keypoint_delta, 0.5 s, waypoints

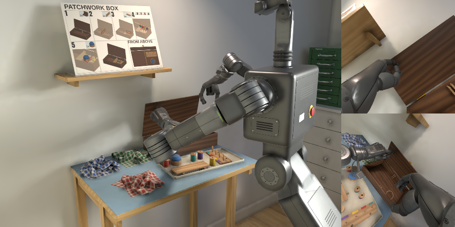R 186 331 1448, 0 100 0, -83 0 56, 45, tips 15 17 124, 24 76 125, 6 77 125, -10 40 66, -21 39 59. L -72 430 1479, -37 53 76, 22 85 -48, 0, tips 33 -78 94, 29 -111 121, 5 -40 64, -10 -38 59, -22 -37 55. Base. Camera 604, 0 26 97, 100 2 0

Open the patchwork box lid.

R500500500504500497496500502t500500500m500500500r500500500l500500500 L485494521t500500500i501500500m500501500r500500500l500501500
